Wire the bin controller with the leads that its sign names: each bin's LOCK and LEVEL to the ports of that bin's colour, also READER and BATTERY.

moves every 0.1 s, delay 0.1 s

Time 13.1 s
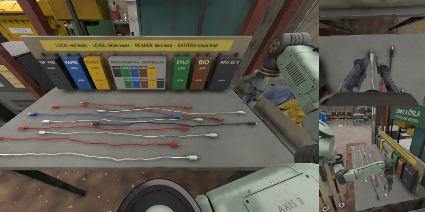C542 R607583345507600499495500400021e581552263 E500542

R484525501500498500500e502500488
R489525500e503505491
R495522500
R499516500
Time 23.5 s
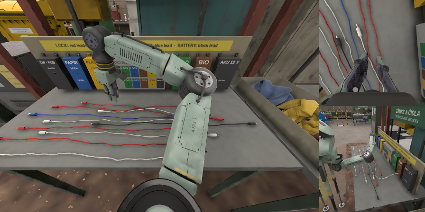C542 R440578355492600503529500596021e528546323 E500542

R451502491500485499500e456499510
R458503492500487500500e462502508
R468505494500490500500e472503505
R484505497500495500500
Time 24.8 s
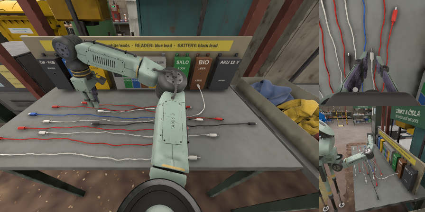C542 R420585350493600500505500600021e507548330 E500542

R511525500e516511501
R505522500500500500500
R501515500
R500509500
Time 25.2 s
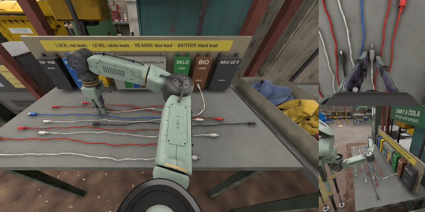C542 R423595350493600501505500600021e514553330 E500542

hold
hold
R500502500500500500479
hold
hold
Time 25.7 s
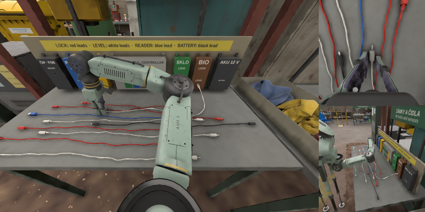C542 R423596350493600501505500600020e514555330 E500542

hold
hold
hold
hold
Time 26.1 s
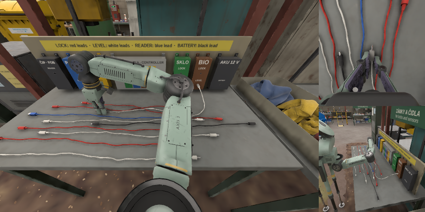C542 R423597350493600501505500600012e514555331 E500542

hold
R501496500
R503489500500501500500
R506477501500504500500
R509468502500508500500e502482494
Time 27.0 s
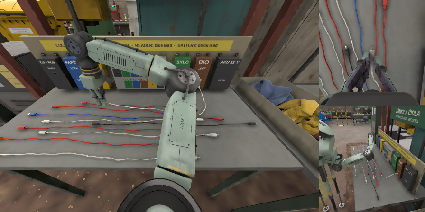C542 R429580352492600502523500597012e517546327 E500542

R517474510501518501500
R517476510501519501500e510483489
R518477511501519501500
R520478512501518501500
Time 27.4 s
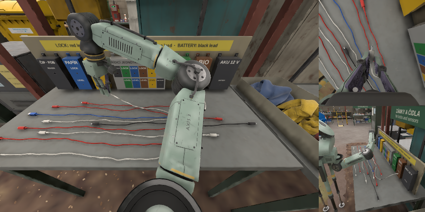C542 R437569356490599506549500587012e522540322 E500542

R522482513501518502500
R524486514501519502500
R525492514501518501500e514492489
R526497515502518501500
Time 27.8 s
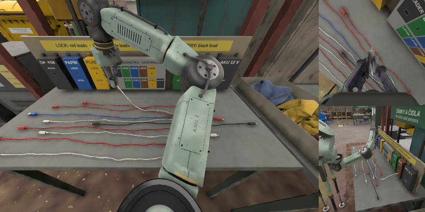C542 R447561361490599510572500570012e527535318 E500542

R527500516502518501500
R528503516502518501500e515506497
R526509516501518500500e514513501
R524513515501518500500
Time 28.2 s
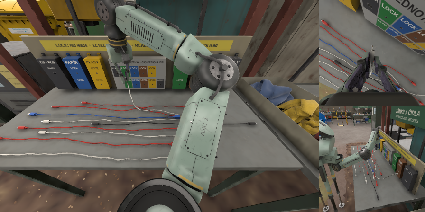C542 R458560368492599515588500547012e534535315 E500542

R522517513502518500500
R521521512502519501500
R520523512502518501500
R518523512502517500500
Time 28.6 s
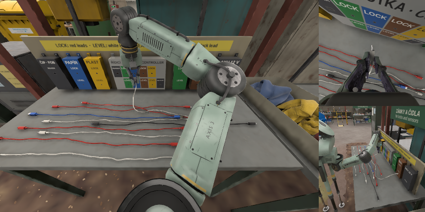C542 R469568374496598519598500521012e540539314 E500542

R514525512501513500500
R509527512501508500500e506509501
R504526512500504500500e503508502
R501520511
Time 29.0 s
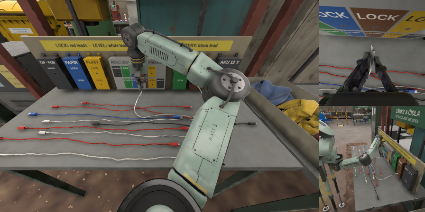C542 R475579379500598521600500501012e544543313 E500542

R500511510
R500505508
R500501504
R500500502501500500500
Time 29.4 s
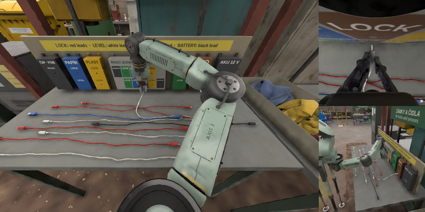C542 R475585383500598521600500500012e543546315 E500542

hold
hold
hold
R500500502
R500499504
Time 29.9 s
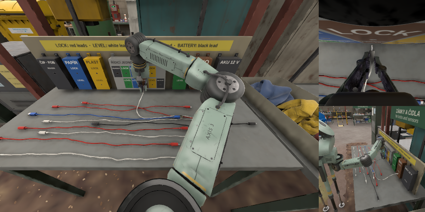C542 R475585384500598521600500500012e543546315 E500542

R500500505
R500500505
R500497504
R500493503
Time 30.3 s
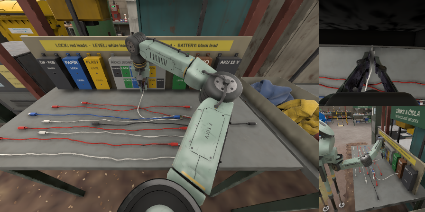C542 R475585386500598521600500500012e542546316 E500542

R500494503
R500498504
R500500508
R500500511
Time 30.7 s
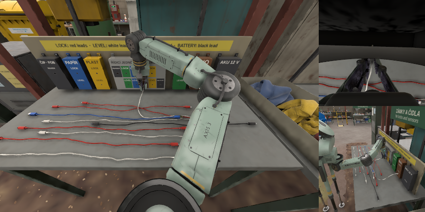C542 R475583387500598521600500500012e541546317 E500542

R500500511
R500500511
R500500509
hold
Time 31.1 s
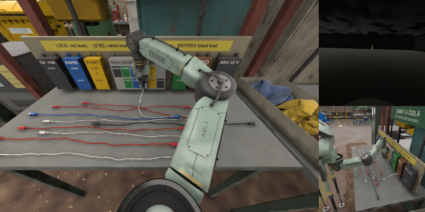C542 R475583389500598519600500500012e539547318 E500542

hold
hold
R500500504
R500500500503500500510
R500500499502500500509e504496496
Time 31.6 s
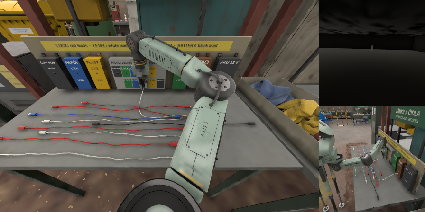C542 R475583389500598519600500500012e539547318 E500542

hold
hold
hold
R500496498
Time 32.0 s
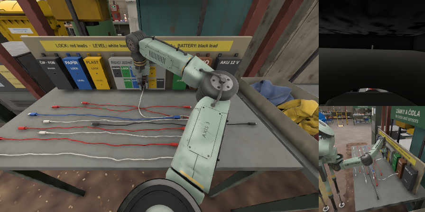C542 R475584389500598521600500500021e540546317 E500542

R500492494
R499486485
R496482477500499500500
R487483472500495500500
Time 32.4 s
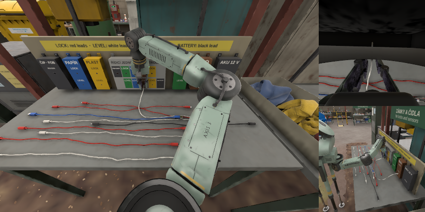C542 R475580385500598521600500500021e541544315 E500542

R476488472499491500500e496492498
R464494475498487500500e486494505
R457498479498483500500e479498511
R453501481498482500500e474500514
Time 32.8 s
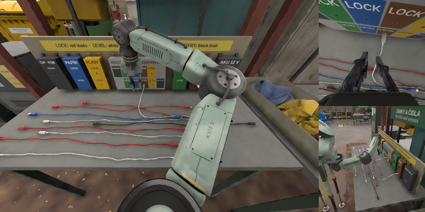C542 R465574374497598520599500513021e540541315 E500542

R452501482498482499500e471501515
R453501482498482499500e469501514
R453501482498482500500e468501513
R453500482498482500500e466502512
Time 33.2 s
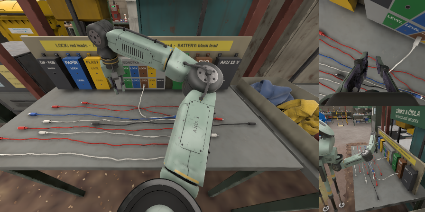C542 R444575366494598516592499539021e527541321 E500542

R453500482498482500500e465501510
R453501482499482499500
R453501481499482499500
R453502482499482499500
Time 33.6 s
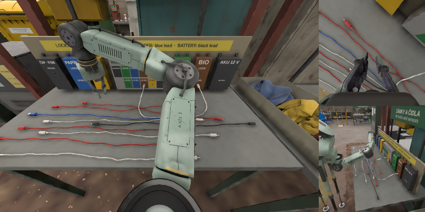C542 R423575358491599511578500563021e511541326 E500542

R453503482499482500500e457503504
R454503482499483499500e459501500
R453502482499482499500e456501497
R452503481499482499500
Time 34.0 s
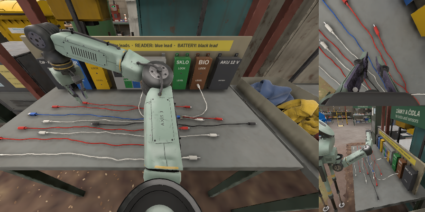C542 R403576351490599507558500581021e493543328 E500542

R454504482500483499500
R454503482500482499500
R453503482500482500500
R453504482500482499500e452503481
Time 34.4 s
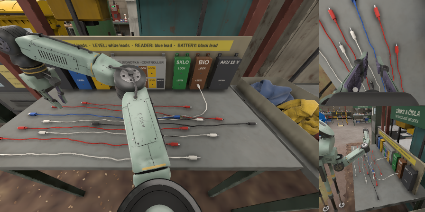C542 R382577343492600503534500594021e471545325 E500542

R456504483500483499500e453501477
R463503485500486500500
R472505489501490500500
R485505496501495500500
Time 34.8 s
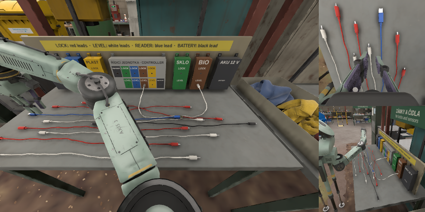C542 R363579336493600499509501600021e450547316 E500542

R494504499500498500500
hold
R500501500
hold
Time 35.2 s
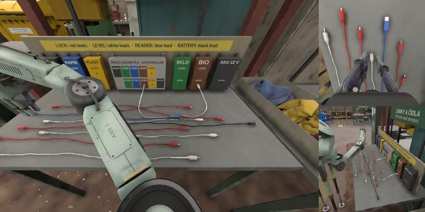C542 R358581334494600500504501600021e445548313 E500542

hold
R505506500501499501500
R510514500
R515521500500498500500
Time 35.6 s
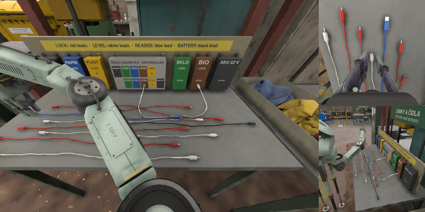C542 R359582334493600500503500600021e447548315 E500542

R516525499e523508517
R511526500500499500500
R505522500
R501516499499499500500
